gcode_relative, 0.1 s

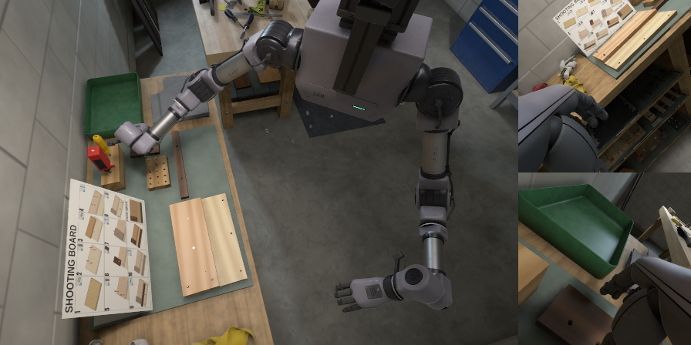R 252 -731 77, 0 0 -100, -79 -61 0, 87, tips 16 -5 124, 25 95 128, 5 99 125, -15 99 121, -39 97 106. L 488 250 161, 0 0 -100, -47 88 0, 88, tips 15 5 124, 25 -98 126, 5 -98 125, -15 -99 122, -38 -94 107. Base. Camera 725 5 1109, -46 -18 -87, -40 92 2

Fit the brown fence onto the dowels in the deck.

T1 G91 G1 X-2.4 Y-2.2 Z-1.1 A0.0 B0.1 C-0.9 S86.9
T1 M100 (index) 1.0 1.0 0.0
T2 G91 G1 X0.0 Y0.0 Z0.0 A0.0 B0.0 C0.0 S88.2
